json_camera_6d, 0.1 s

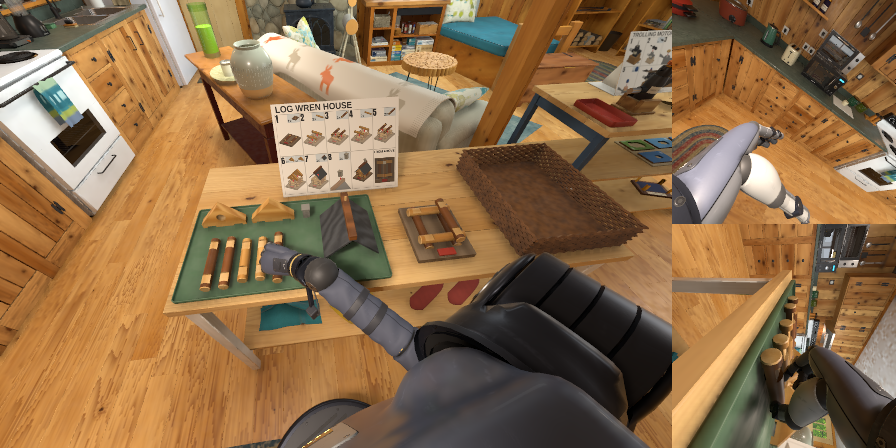R -163 88 708, -15 -20 97, -99 3 -15, 18, tips 15 23 124, 15 70 126, 6 43 74, -10 41 66, -21 39 59. L -578 65 102, -46 -29 84, 74 -65 18, 96, tips 15 12 123, 21 -106 124, 4 -106 125, -13 -107 122, -28 -104 102. Base. Head -36 48. Camera 621, -1 -65 -76
{"right": {"position": [-0.163, 0.088, 0.708], "rotation": [0.002, 0.980, 0.200, -0.988, 0.033, -0.151], "gripper": 0.018, "thumb": [0.015, 0.023, 0.124], "index": [0.015, 0.070, 0.126], "middle": [0.006, 0.043, 0.074], "ring": [-0.010, 0.041, 0.066], "little": [-0.021, 0.039, 0.059]}, "left": {"position": [-0.578, 0.065, 0.102], "rotation": [-0.494, -0.705, -0.509, 0.738, -0.649, 0.182], "gripper": 0.096, "thumb": [0.015, 0.012, 0.123], "index": [0.021, -0.106, 0.124], "middle": [0.004, -0.106, 0.125], "ring": [-0.013, -0.107, 0.122], "little": [-0.028, -0.104, 0.102]}, "base": [0.000, 0.000, 0.000], "head": [-0.623, 0.839]}

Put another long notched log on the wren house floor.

{"right": {"position": [-0.163, 0.092, 0.712], "rotation": [0.002, 0.980, 0.199, -0.988, 0.033, -0.152], "gripper": 0.019, "thumb": [0.014, 0.024, 0.124], "index": [0.015, 0.069, 0.125], "middle": [0.006, 0.043, 0.074], "ring": [-0.010, 0.041, 0.066], "little": [-0.022, 0.039, 0.059]}, "left": {"position": [-0.578, 0.065, 0.102], "rotation": [-0.494, -0.706, -0.508, 0.739, -0.649, 0.184], "gripper": 0.096, "thumb": [0.015, 0.012, 0.123], "index": [0.021, -0.106, 0.124], "middle": [0.004, -0.106, 0.125], "ring": [-0.013, -0.107, 0.122], "little": [-0.028, -0.104, 0.102]}, "base": [0.000, 0.000, 0.000], "head": [-0.623, 0.839]}
